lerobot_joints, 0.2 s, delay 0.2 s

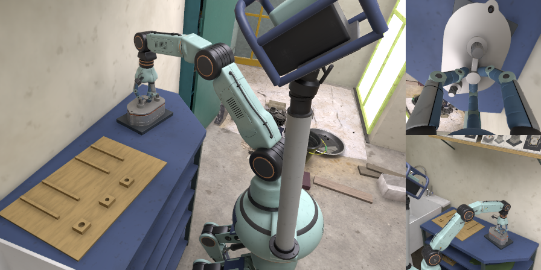R joints 28 32 60 7 79 0, 522 -267 960, -1 3 -100, 87 -49 -2, 19, tips 0 -17 146, 15 8 146, -16 9 146. Torso joints 153. Base. Camera 86 788 1607, 12 -80 -59, -97 -23 11
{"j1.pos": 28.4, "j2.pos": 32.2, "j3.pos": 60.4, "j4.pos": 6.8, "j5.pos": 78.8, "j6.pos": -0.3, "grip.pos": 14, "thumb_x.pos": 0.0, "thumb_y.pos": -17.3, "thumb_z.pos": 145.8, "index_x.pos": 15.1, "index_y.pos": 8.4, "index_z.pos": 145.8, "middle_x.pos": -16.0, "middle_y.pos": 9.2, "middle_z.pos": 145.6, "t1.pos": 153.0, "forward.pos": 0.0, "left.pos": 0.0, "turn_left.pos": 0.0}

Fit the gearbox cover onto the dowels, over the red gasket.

{"j1.pos": 28.3, "j2.pos": 32.7, "j3.pos": 61.2, "j4.pos": 6.8, "j5.pos": 77.5, "j6.pos": -0.3, "grip.pos": 3, "thumb_x.pos": 0.0, "thumb_y.pos": 4.3, "thumb_z.pos": 133.0, "index_x.pos": -11.3, "index_y.pos": -5.2, "index_z.pos": 127.8, "middle_x.pos": 10.6, "middle_y.pos": -7.2, "middle_z.pos": 127.6, "t1.pos": 152.9, "forward.pos": 0.1, "left.pos": 0.1, "turn_left.pos": 0.0}
